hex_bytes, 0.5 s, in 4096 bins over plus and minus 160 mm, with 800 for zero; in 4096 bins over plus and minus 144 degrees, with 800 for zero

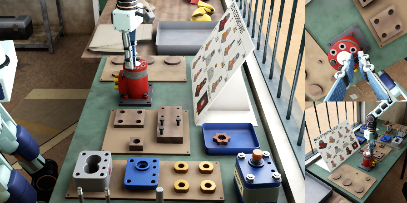R -83 559 1131, 0 100 1, -35 0 -94, 12. Base. Camera 1527, -1 53 85, 100 2 0

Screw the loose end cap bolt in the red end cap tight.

7C68448107FD7FFB91F25800800800
